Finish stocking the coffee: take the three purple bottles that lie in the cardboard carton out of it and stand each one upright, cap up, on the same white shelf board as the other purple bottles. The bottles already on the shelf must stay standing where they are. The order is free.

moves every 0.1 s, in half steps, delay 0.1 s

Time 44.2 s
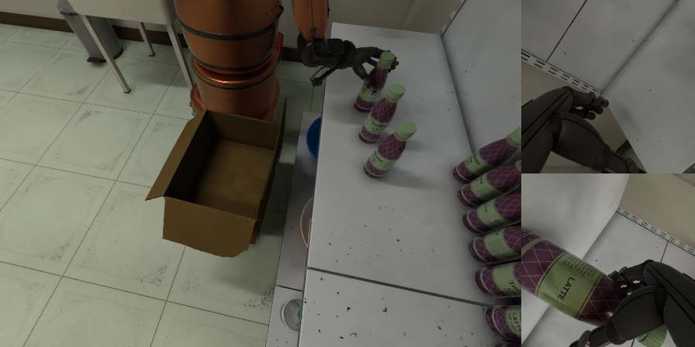C561 R582610384574541447560495580080t513491604i518587605m503587605r490587602e511519394 L576577470499600500402499520080t513510603i518411604m503411605r489410602e527475527

R430462551
R428462550
R439466543
R456474531
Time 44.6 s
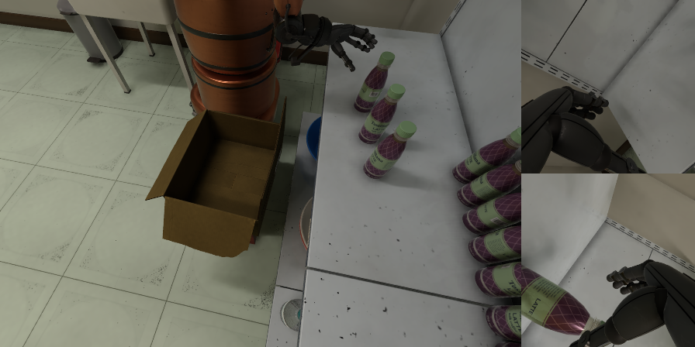C561 R567602394574541447560495579080t513491604i518587605m503587605r490587602e504508395 L576577470499600500402499520080t513510603i518411604m503411605r489410602e528475527

R477486517
R493496505
hold
hold
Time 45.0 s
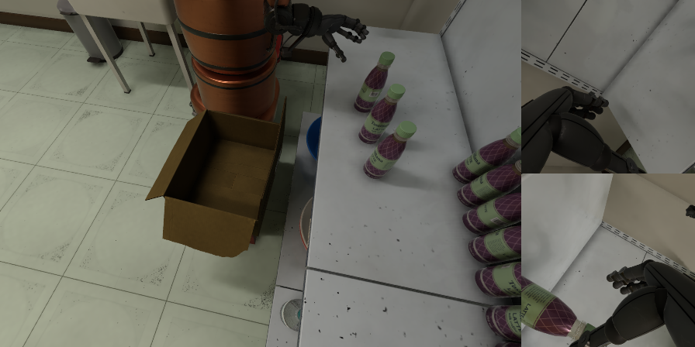C561 R563599398574541447560495580080t513491604i518587605m503587605r490587602e501504396 L576577470499600500402499520080t513510603i518411604m503411605r489410602e527475527

hold
hold
hold
hold
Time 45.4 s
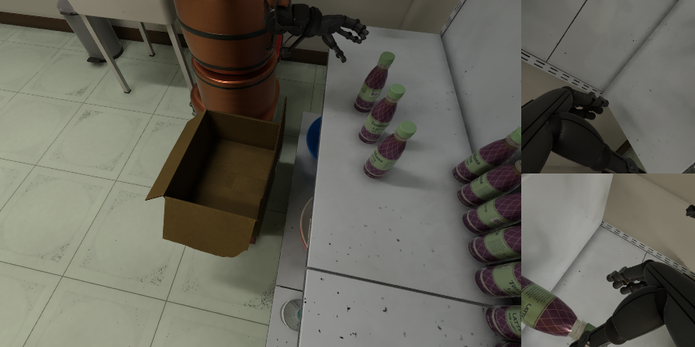C561 R563599398574541447560495580080t513491604i518587605m503587605r490587602e501505396 L576577470499600500402499520080t513510603i518411604m503411605r489410602e527475527

hold
hold
hold
hold
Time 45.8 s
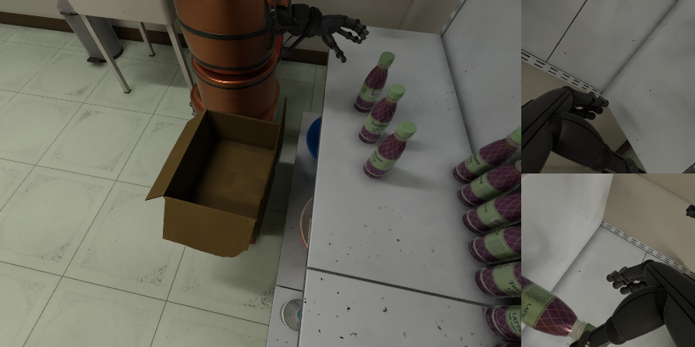C561 R563599398574541447560495580080t513491604i518587605m503587605r490587602e501505396 L576577470499600500402499520080t513510603i518411604m503411605r489410602e527475527

done
